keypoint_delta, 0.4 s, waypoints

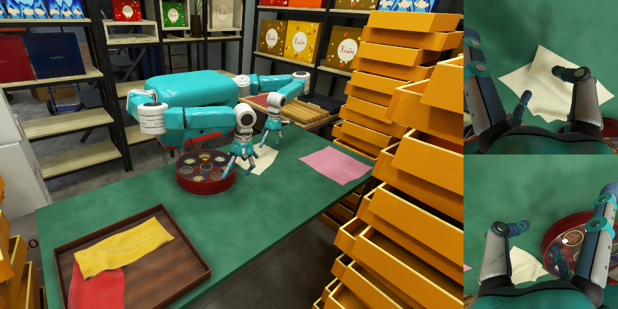R 53 528 762, 0 100 0, -75 0 67, 50, tips 0 -31 123, 95 0 109, 0 32 123, -96 0 108. L 220 585 1099, 1 100 1, 74 0 -67, 50, tips 0 32 123, 96 0 109, 0 -31 123, -90 0 114. Base. Camera 648, 2 52 85, 100 -4 0

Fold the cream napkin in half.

R500500500503500497497500503t500499500i502500499m500500500r500500500 L517504516509501516487501484t500500500i500500500m500500500r496500496 B500500500
